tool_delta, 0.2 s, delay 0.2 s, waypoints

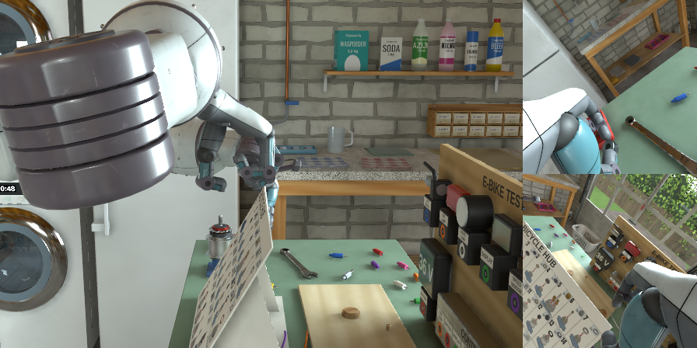R -33 234 962, 0 100 -1, 93 1 38, 25, tips 24 26 133, 25 90 135, 9 54 93. L 18 475 1570, 1 100 0, -7 0 -100, 8, tips 25 -37 134, 27 -76 136, 9 -55 80. Base. Camera 584, 0 21 98, 100 -1 0

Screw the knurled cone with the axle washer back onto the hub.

R501500500500500500501t500500500i500500500m500500500 L468515427500499487492t500489496i502511495m500501500 B500500500
